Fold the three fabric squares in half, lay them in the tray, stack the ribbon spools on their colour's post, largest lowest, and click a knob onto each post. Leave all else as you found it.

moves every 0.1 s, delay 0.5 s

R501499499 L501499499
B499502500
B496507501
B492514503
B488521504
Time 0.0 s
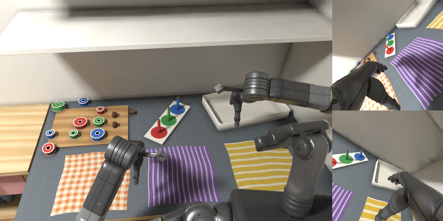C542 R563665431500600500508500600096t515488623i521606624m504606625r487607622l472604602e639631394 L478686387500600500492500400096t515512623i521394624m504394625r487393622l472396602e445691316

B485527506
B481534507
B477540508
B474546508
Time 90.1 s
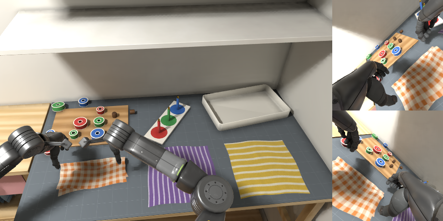C542 R457690405500600500476500597065t515507625i521587625m504587625r488587622l473588610e531658341 L408690400500600501496501400065t515494625i521414625m504413625r488413622l473413610e352663322

hold
hold
B500494500
B500484500
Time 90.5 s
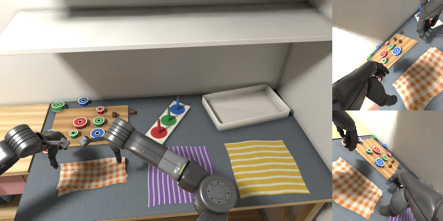C542 R458689404500600500476500597065t515507625i521587625m504587625r488587622l473588610e531658341 L408689399500600501496501400065t515494625i521414625m504413625r488413622l473413610e352663322

B500471500
B500460500
B500450500
B500442500
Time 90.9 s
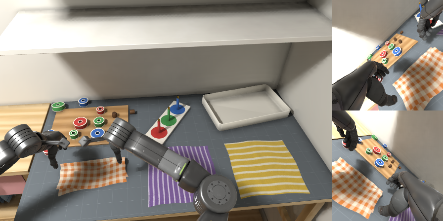C542 R458688404500600500476500597065t515507625i521587625m504587625r488587622l473588610e532657341 L408688399500600501496501400065t515494625i521414625m504413625r488413622l473413610e352663322

B501436499
R500499499 B501432499
L501499499 B500430500
B500430500
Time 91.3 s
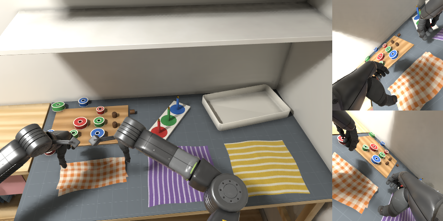C542 R471688405500600500476500597065t515507625i521587625m504587625r488587622l473588610e547658342 L421689400500600501496501400065t515494625i521414625m504413625r488413622l473413610e368663324

B500433500
B501437499
B500445500
B500454500
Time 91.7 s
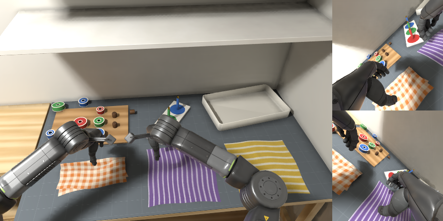C542 R497688408500600500476500597065t515507625i521587625m504587625r488587622l473588610e574657345 L447689403500600501496501400065t515494625i521414625m504413625r488413622l473413610e395663326

B500465500
B501476500
B500488500
hold
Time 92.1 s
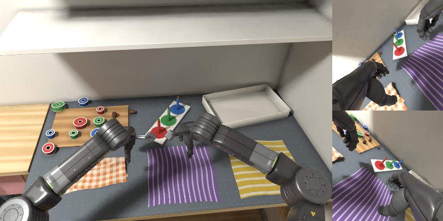C542 R525688411500600500476500597065t515507625i521587625m504587625r488587622l473588610e600657347 L475688406500600501496501400065t515494625i521414625m504413625r488413622l473413610e421663329

hold
hold
hold
hold
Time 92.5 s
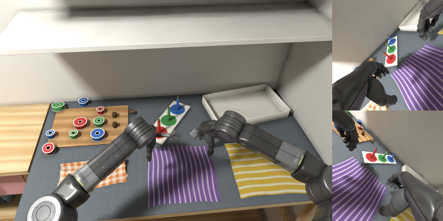C542 R538688412499600500476500597065t515507625i521587625m504587625r488587622l473588610e610657348 L488688407500600501496501400065t515494625i521414625m504413625r488413622l473413610e431663330

hold
hold
R501503495 L501503496
R501509491 L503509492
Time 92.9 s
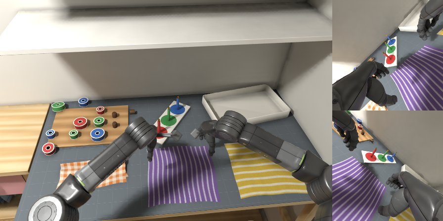C542 R538688412500600500476500597065t515507625i521587625m504587625r488587622l473588610e611657348 L488689407500600501496501400065t515494625i521414625m504413625r488413622l473413610e431663330

R503516486 L506516487
R503520483 L508520484
R504523481 L508523482
R503524480 L507523483
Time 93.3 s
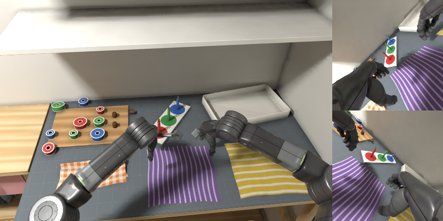C542 R538688412500600500476500597065t515507625i521587625m504587625r488587622l473588610e611658348 L488689407500600501496501400065t515494625i521414625m504413625r488413622l473413610e431663330

R502519484 L506519486
R501512488 L505512490
R501506494 L503506494
hold
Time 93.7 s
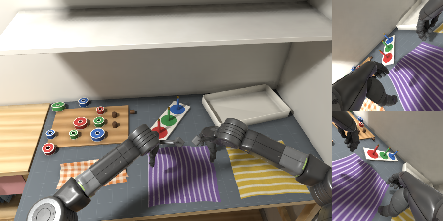C542 R539695407500600500476500597065t515507625i521587625m504587625r488587622l473588610e616661347 L490695403500600501496501400065t515494625i521414625m504413625r488413622l473413610e429667329

hold
hold
R500502499 L500502499
R501507499 L500507499499500500500
